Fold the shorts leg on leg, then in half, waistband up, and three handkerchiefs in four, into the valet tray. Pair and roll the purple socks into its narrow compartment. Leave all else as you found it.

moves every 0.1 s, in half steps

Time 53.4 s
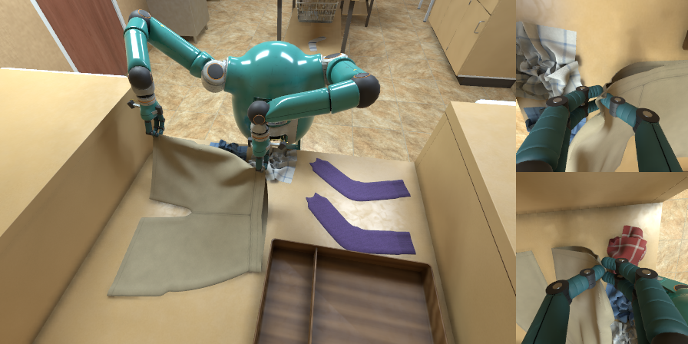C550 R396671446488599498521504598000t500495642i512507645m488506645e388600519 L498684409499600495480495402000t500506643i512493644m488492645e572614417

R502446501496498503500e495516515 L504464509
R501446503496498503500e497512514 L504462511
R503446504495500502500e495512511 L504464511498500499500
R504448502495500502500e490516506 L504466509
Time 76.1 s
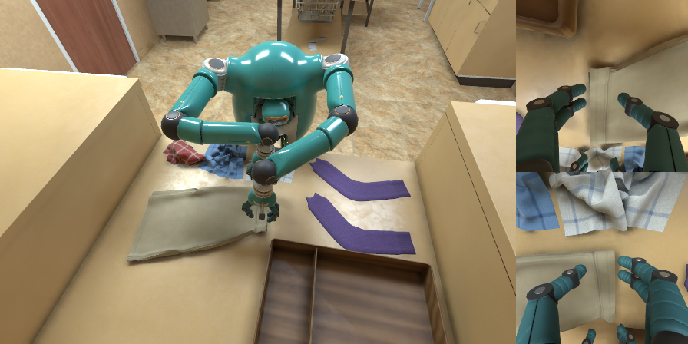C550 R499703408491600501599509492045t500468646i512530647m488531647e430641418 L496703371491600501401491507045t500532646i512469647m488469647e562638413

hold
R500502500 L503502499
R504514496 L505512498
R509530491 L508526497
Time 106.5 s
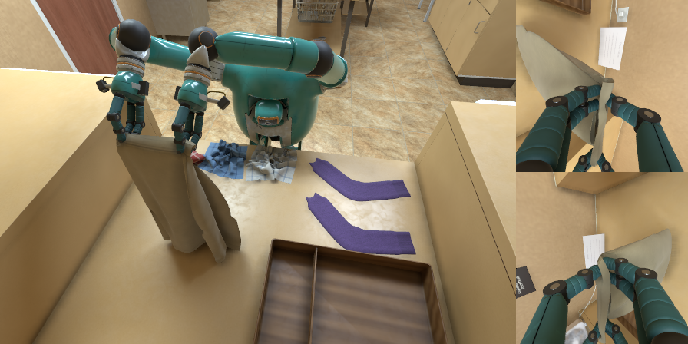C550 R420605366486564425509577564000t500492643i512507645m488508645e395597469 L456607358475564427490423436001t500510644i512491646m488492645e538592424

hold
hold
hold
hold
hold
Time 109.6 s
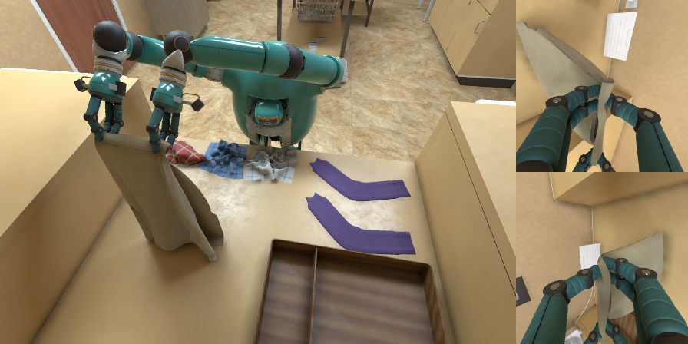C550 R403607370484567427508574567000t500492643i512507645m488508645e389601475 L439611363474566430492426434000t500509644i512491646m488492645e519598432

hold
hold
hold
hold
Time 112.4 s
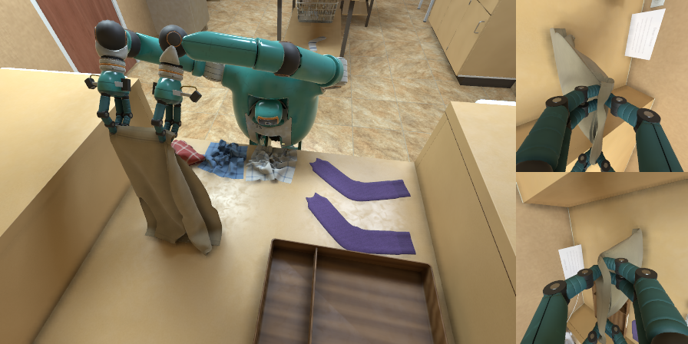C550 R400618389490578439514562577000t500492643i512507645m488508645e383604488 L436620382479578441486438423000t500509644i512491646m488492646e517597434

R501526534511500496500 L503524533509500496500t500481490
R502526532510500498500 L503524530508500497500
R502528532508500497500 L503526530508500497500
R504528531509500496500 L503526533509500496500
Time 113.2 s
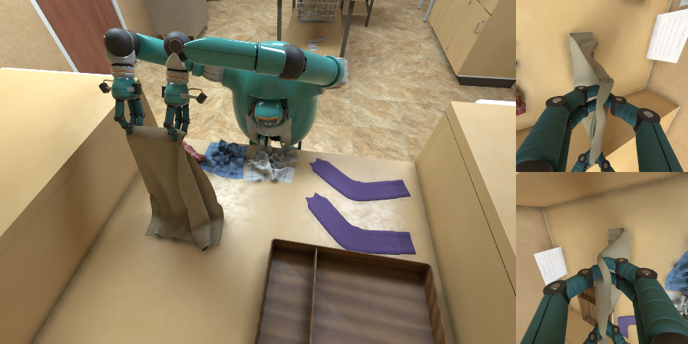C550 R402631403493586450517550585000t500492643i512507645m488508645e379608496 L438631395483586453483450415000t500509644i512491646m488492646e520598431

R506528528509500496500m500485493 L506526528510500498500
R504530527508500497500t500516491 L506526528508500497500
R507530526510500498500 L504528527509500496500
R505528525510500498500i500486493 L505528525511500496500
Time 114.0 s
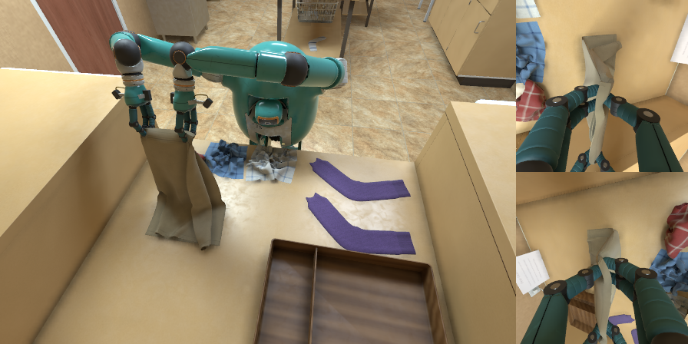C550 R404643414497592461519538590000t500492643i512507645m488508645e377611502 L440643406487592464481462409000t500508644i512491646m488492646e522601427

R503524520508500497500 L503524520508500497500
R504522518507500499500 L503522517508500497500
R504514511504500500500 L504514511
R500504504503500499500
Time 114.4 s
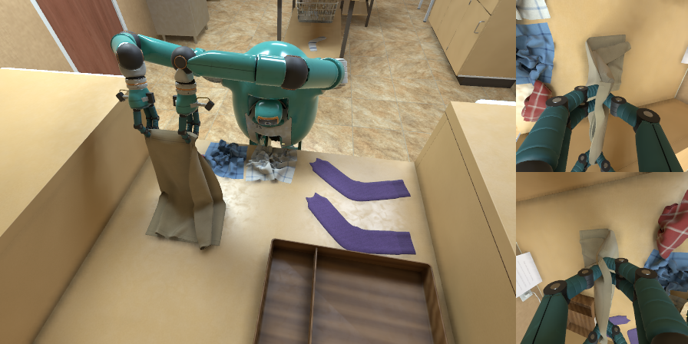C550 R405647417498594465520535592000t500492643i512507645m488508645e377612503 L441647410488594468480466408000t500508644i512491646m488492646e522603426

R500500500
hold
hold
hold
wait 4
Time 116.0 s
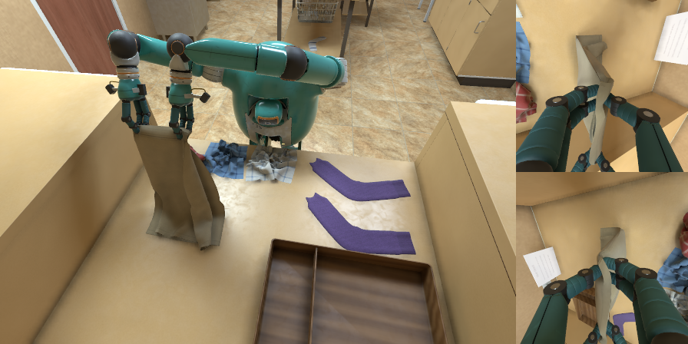C550 R404633407495588452519548586000t500492643i512507645m488508645e378610499 L440633399485588454482452414000t500508644i512491646m488492646e522598430

R497462470487500504500 L497462470487500503500
R498460468485500503500 L500460469487500503500
R498460468486500502500 L500460469485500503500
R498462468487500503500 L498462468485500503500
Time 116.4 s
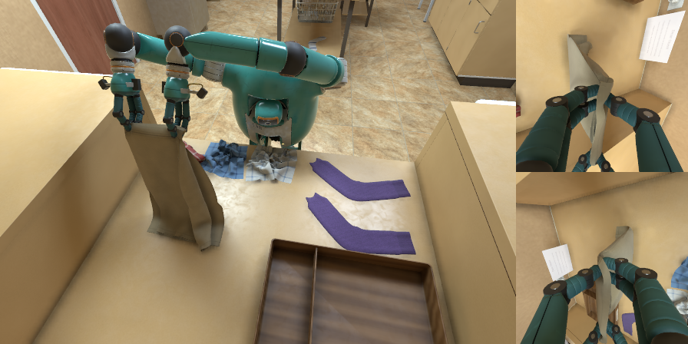C550 R403625400494583444518556581000t500492643i512507645m488508645e380607496 L439625392483583446483444419000t500508644i512491646m488492646e521596432

R499462466487500504500 L499460466485500503500
R498462463485500503500 L499460466487500504500
R498460463483500503500 L500458464485500503500
R501458462483498503500 L500456464482500504500
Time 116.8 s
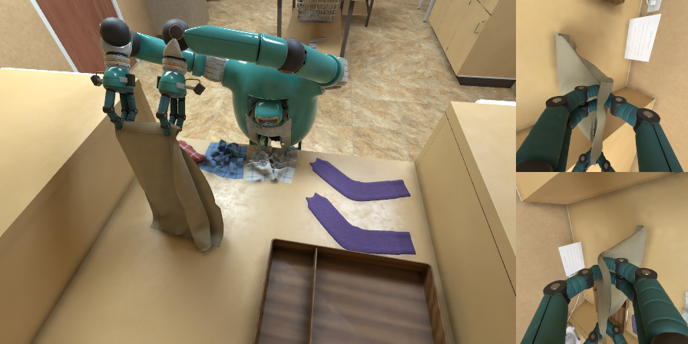C550 R403616392492576435516565574000t500492643i512507645m488508645e381605492 L439616384481576438484435426000t500509644i512491646m488492646e520594434

R501454462482498504500 L503454463482500504500
R504452462482498504500 L506452462482500504500
R505452460480500503500 L506452461481500506500
R506454458480500503500 L506452461481500506500
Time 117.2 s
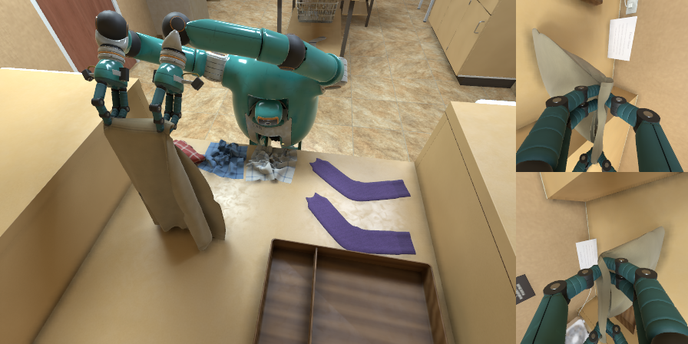C550 R403606383491567426513575565000t500492643i512507645m488508645e383604487 L440606376478566429487425435000t500509644i512491646m488492646e521593435

R506456458482498504500e513486484 L507454459482500504500
R507458459482498504500 L507458459482500504500
R508464457480498503500 L509464460481500506500
R509472455481498502500t500517491 L510470458481500506500
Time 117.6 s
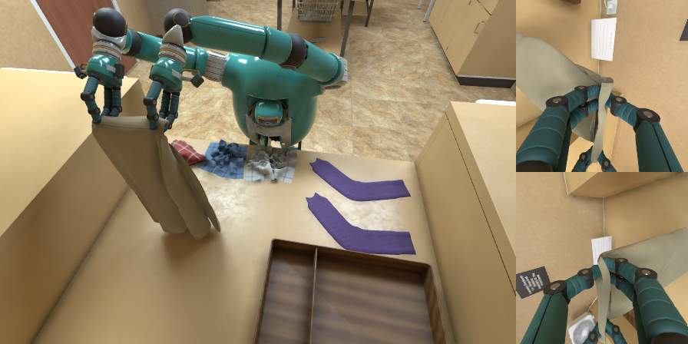C550 R405598373490556418510583555000t500492643i512507645m488508645e386601482 L441597367476556421489417445000t500509644i512491646m488492646e521592435

R510478454481498502500 L511480456482500504500
R510486454480500503500 L512484454482500504500
R511494452480500503500 L512492454481502506500
R511498452482498504500 L513498453481502506500
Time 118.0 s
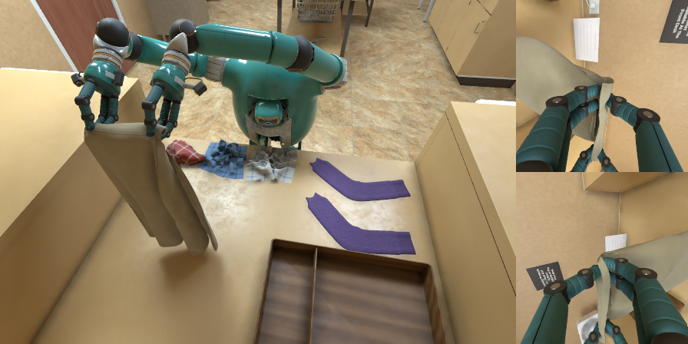C550 R407595363490544411508590544000t500492643i512507645m488508645e388602477 L444595357474544414492410456000t500509644i512491646m488492646e525592432

R515500449483498503500 L516502450482502504500
R516502447481498502500 L519500449483500503500
R519502445481500502500 L520500447482500504500
R519502445483500503500 L522502448482502504500
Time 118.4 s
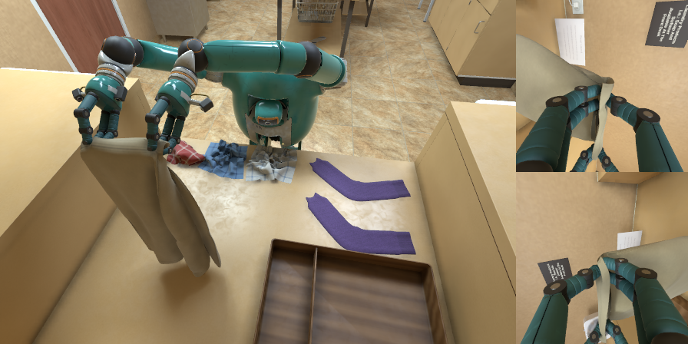C550 R411595351490533406506594532000t500492643i512507645m488508645e390604471 L447595345472532410494405468000t500509644i512491646m488492646e531594426

R521502446483498503500 L522502448482502504500
R520500447482498504500e517504471 L522500448483502503500
R518500451483498503500 L518500451483502503500
R516498454483500503500m500485493 L519500454484502505500
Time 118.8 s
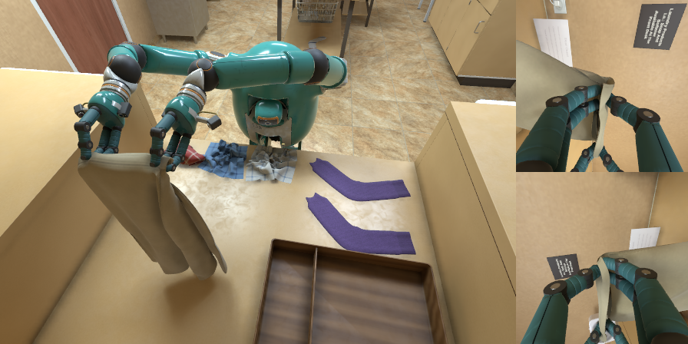C550 R415595340491521403503598521000t500492643i512507645m488508645e394605464 L452595334470520407496402480000t500509644i512491646m488492646e535597422

R514504455483500503500 L515502456484502505500
R511502456483498503500 L513502457485500503500
R506504461486498502500 L510504462487500504500
R504510466489500504500 L506510467489500504500
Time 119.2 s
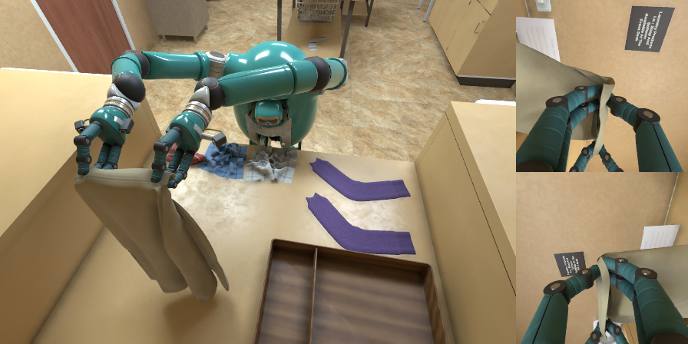C550 R418596331492510401501599510000t500492643i512507645m488508645e397609457 L454596326469510405499401490000t500509644i512491646m488492646e536601419

R504518471491500504500 L505520469491500504500
R504526471491500504500 L504530471491500504500e498520490
R500534473494500504500 L503538472493500505500
R499534475494500504500 L501536476494500504500
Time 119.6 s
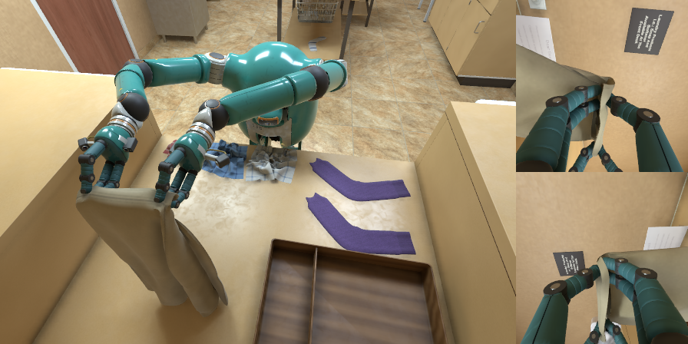C550 R418602324492505400498600505000t500492643i512507645m488508645e399614452 L455603319469504405502400495000t500509644i512491646m488492646e536606416

R499516488 L500520487
L502508496497500501500t500480489
R501498503
R500500500
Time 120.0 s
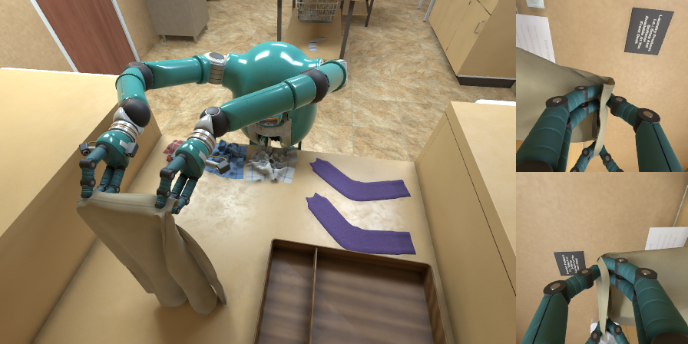C550 R418603324491503400498600504000t500492643i512507645m488508645e399616451 L455604318469503405503400496000t500509644i512491646m488492646e536608415

hold
hold
hold
hold
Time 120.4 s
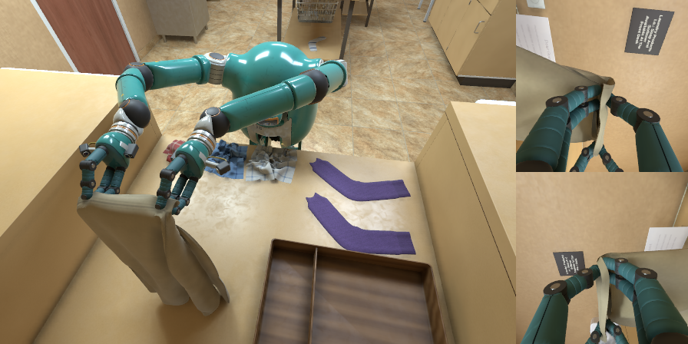C550 R418603323492504400497600504000t500492643i512507645m488508645e399616451 L455605318469503405503400496000t500509644i512491646m488492646e536608415

hold
hold
hold
hold
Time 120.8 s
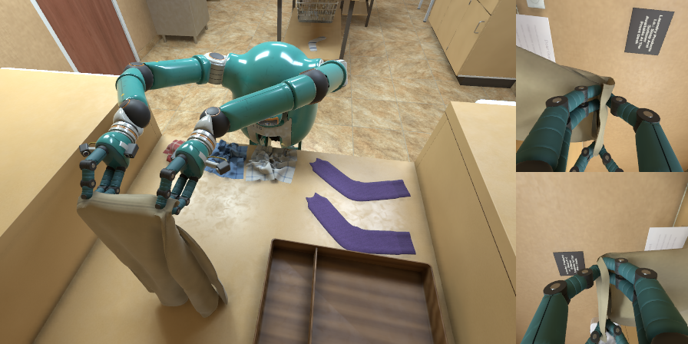C550 R418603323492504400497600504000t500492643i512507645m488508645e399616451 L455605318469503405503400496000t500509644i512491646m488492646e536608415

hold
hold
hold
hold
hold
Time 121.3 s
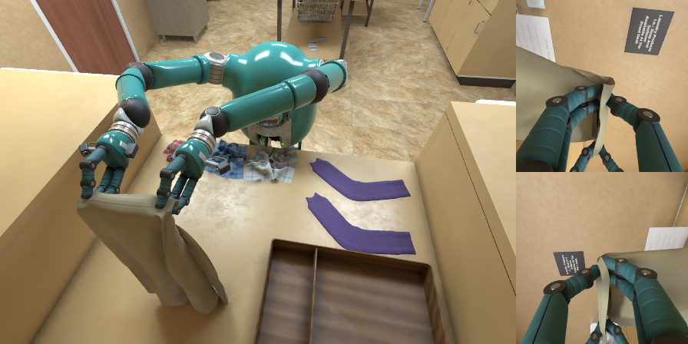C550 R418603323492504400497600504000t500492643i512507645m488508645e399616451 L455604318469503405503400496000t500509644i512491646m488492646e535608415

hold
hold
hold
hold
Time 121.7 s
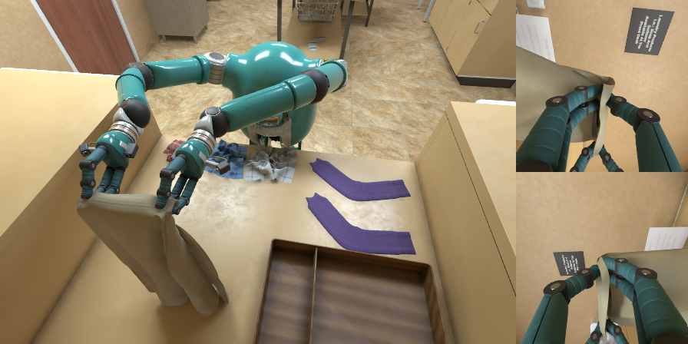C550 R418603323491504400497600504000t500492643i512507645m488508645e399616451 L455604318469503405503400496000t500509644i512491646m488492646e535608415

hold
hold
hold
R492504507502500501500 L492506507502500501500
R484510514505502503500 L485514512505500503500
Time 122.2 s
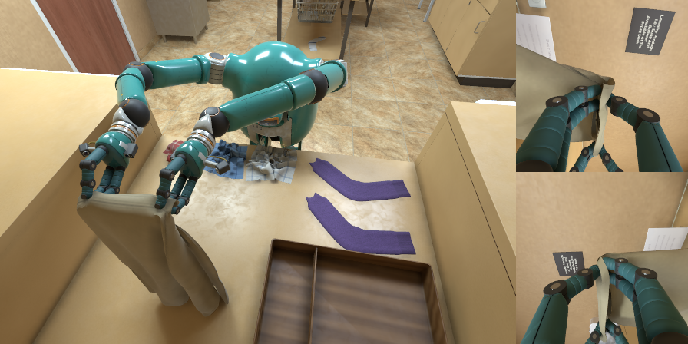C550 R417604324491505400497600505000t500492643i512507645m488508645e399616451 L454605319469504405503400495000t500509644i512491646m488492646e535608415

R478512518505502503500 L478518516505500503500
R478510518505500503500 L479516519505500503500
R479512519508500502500 L479516519507500504500
R480512521508500502500 L480514521508500502500
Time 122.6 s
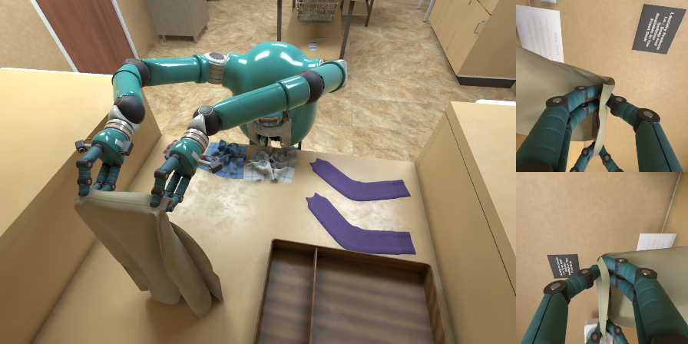C550 R413607328490510401495599510000t500492643i512507645m488508645e396615455 L449609323469508405505401490000t500509644i512491646m488492646e532609416

R479512523509500500500 L479512523509500500500
R476510526510500498500 L477510528511500496500
R476510530513500497500 L476508530513498496500
R477512533513500496500 L477506531513496496500
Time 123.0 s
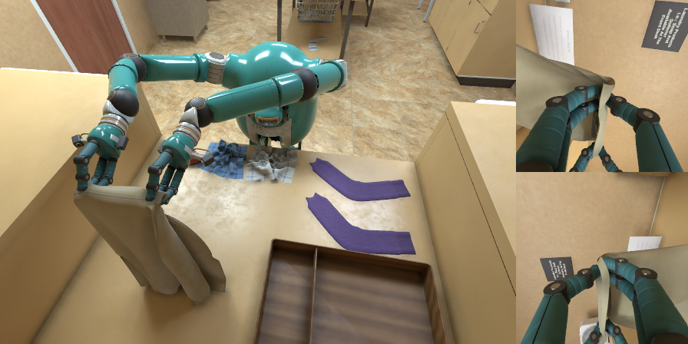C550 R408609334491518402497598518000t500492643i512507645m488508645e392613461 L444612329470517406503402481000t500509644i512491646m488492646e529608418

R484512532513502496500 L484510532513498496500
R492514529515502497500 L492512529513498496500
R502516528515500497500 L500514527513498496500
R504520527515500497500 L504516527513498496500
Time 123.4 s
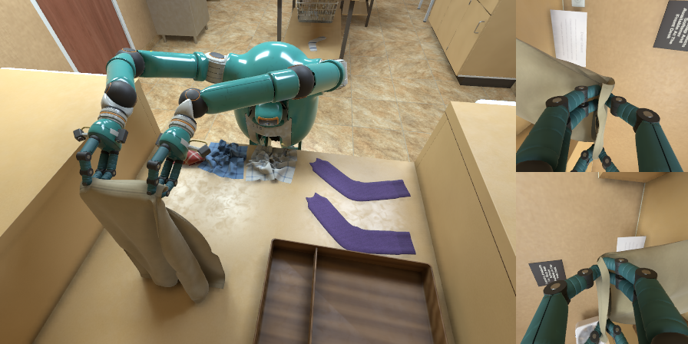C550 R406613340490528405500596528000t500492643i512507645m488508645e389611465 L443615335472527408500404471000t500509644i512491646m488492646e527607420

R506522528516500495500 L506518528516498495500
R506524528516500495500e497486514 L506520528516498495500
R508528529516500495500e495488518 L508522529516498495500
R507530530516500495500e493498514 L508524529517498493500
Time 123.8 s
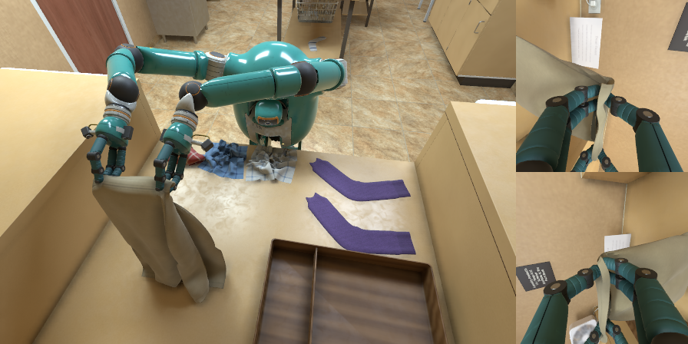C550 R408619346492540409503592539000t500492643i512507645m488508645e388609469 L444620341475539412497408460000t500509644i512491646m488492646e528605421

R505534530518500496500e493502510 L505528530517498493500
R505530530516500495500e494498512 L503528529514498494500
R508530529516500495500 L506528528516496495500m500516492
R508526529516500495500 L508524529516496495500
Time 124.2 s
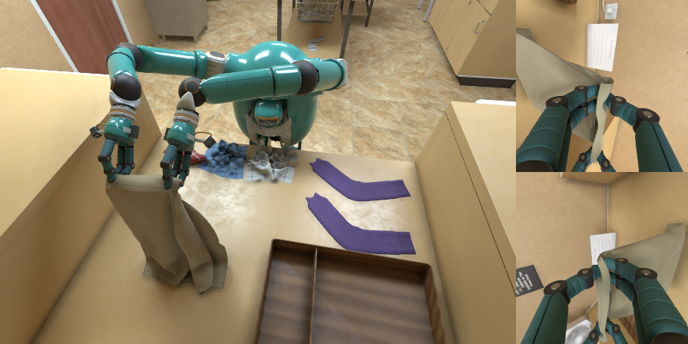C550 R409625352493549413506587549000t500492643i512507645m488508645e387609471 L445625347478549416494413451000t500508644i512491646m488492646e529604421

R506530528515500497500 L507526530516498495500
R506528528514500498500 L506526528513500496500
R506528528514500498500 L507526526513500497500
R506528528514500498500 L507526526513498497500
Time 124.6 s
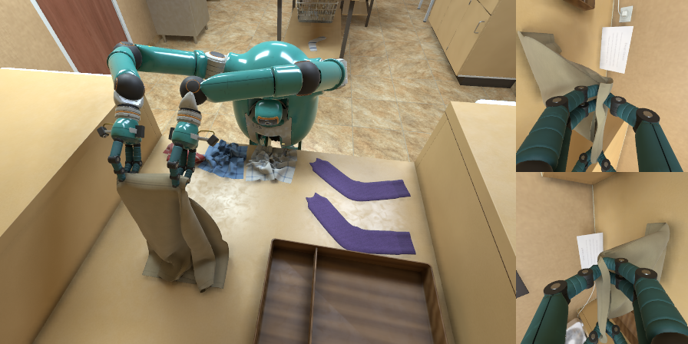C550 R411632359494559420508580559000t500492643i512507645m488508645e386609474 L447632354481559422491420441000t500508644i512491646m488492646e530604420

R506528528513500497500 L506526528514498498500
R506528528513500497500 L506526528513500497500
R507528526513500497500 L507526526513500497500
R508528524513500500500 L507526526513498497500
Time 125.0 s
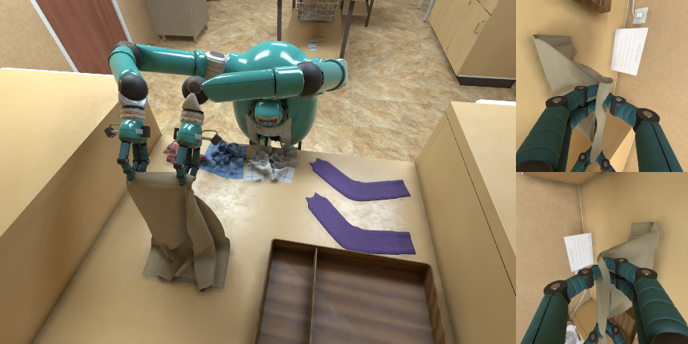C550 R412639365495567426510575566000t500492643i512507645m488508645e384610475 L449638360482567428490426434000t500508644i512491646m488492646e532604419

R508526524514500498500 L508526524513498497500
R505526525513500497500 L508526524513500497500
R506526523512500499500 L506526523513500497500
R506526523512500499500 L506526523513500497500
